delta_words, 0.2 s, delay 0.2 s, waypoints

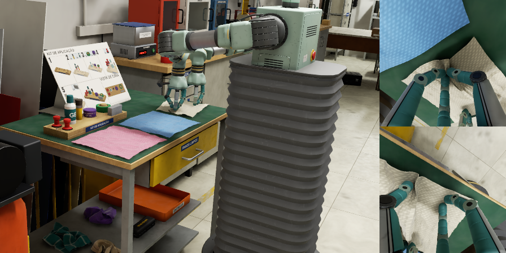R 61 565 2140, 0 100 1, 88 0 -47, 47, tips 0 -72 146, 10 6 147, -10 6 147. L -26 556 1988, 0 100 0, -88 0 48, 3, tips 0 18 144, 5 2 145, -5 3 144. Base. Camera 1382, 2 31 95, 100 -6 0

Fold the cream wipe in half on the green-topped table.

R right 1 down 7 tipaway 0 close 1t500501500i500500500m500500500 L right 0 tipaway 0 open 12t500486493i476509482m523507485 B500500500
